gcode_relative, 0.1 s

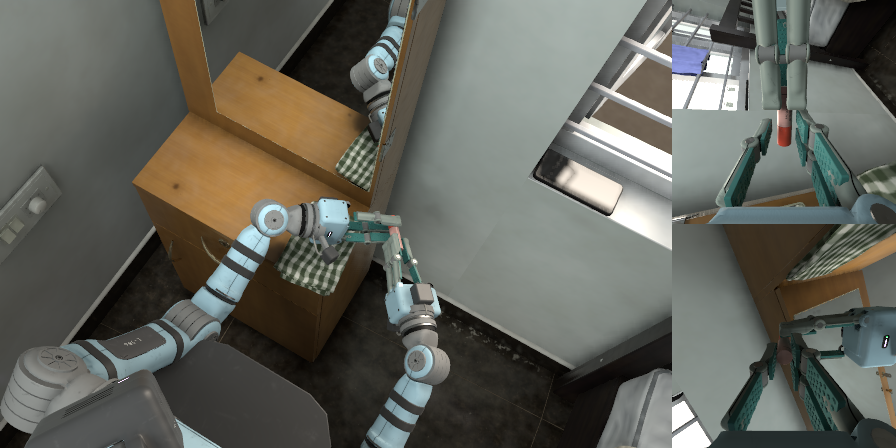R 565 -80 105, 77 62 -13, -55 75 36, 16. L 592 -43 105, 54 -79 -28, -27 16 -95, 30. Camera 72 -158 1226, 38 16 -91, 50 -87 5

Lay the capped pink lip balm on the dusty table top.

T1 G91 G1 X0.0 Y0.0 Z0.0 A0.0 B0.0 C0.0 S0.2
T2 G91 G1 X0.0 Y0.0 Z0.0 A0.0 B0.0 C0.3 S30.4
